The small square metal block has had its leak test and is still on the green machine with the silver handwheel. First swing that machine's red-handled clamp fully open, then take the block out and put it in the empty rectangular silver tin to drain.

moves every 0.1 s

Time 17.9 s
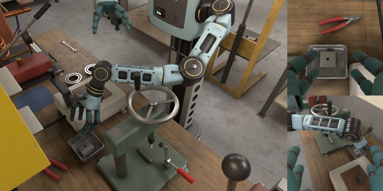C545 R469602441522551417404495472112t519434631i519566631m481566631r481434631e430606551 L442663375458583462432500574057t519537631i519463631m481463631r481537631e541623400

L505465523
L504475516
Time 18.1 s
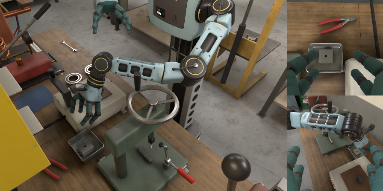C545 R469602441522551417404495472112t519434631i519566631m481566631r481434631e430606551 L443657378459583462432500574057t519537631i519463631m481463631r481537631e542621399

L503486510
hold
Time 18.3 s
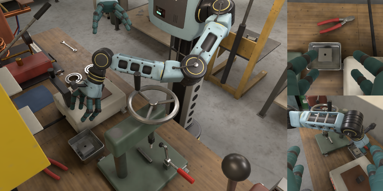C545 R469602441522551417404495472112t519434631i519566631m481566631r481434631e430606550 L443655380459583462432500574057t519537631i519463631m481463631r481537631e542620398

hold
L501498501
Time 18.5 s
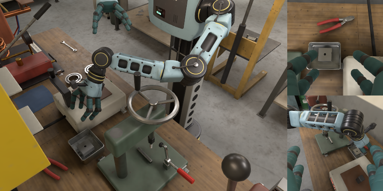C545 R469602441522551417404495472112t519434631i519566631m481566631r481434631e430606550 L443655380459583462432500574057t519537631i519463631m481463631r481537631e542620398

hold
hold
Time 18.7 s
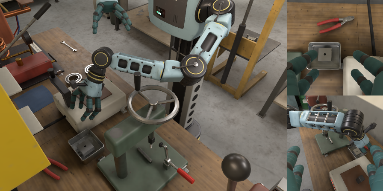C545 R469602441522551417404495472112t519434631i519566631m481566631r481434631e430606550 L443655380459583462432500574057t519537631i519463631m481463631r481537631e541620398

hold
hold
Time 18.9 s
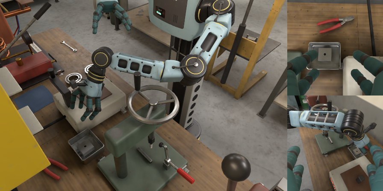C545 R469602441522551417404495472112t519434631i519566631m481566631r481434631e430606550 L443655380459583462432500574057t519537631i519463631m481463631r481537631e541620398

hold
hold
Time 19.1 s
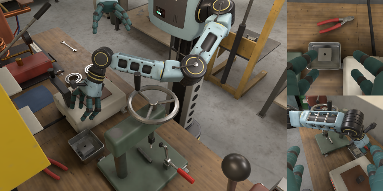C545 R469602441522551417404495472112t519434631i519566631m481566631r481434631e430606550 L443655380459583462432500574057t519537631i519463631m481463631r481537631e541620398

hold
hold
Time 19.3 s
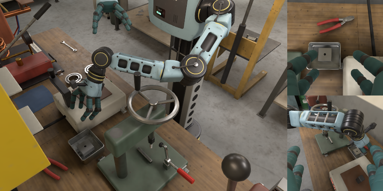C545 R469602441522551417404495472112t519434631i519566631m481566631r481434631e430606550 L443655380459583462432500574057t519537631i519463631m481463631r481537631e541620398

done
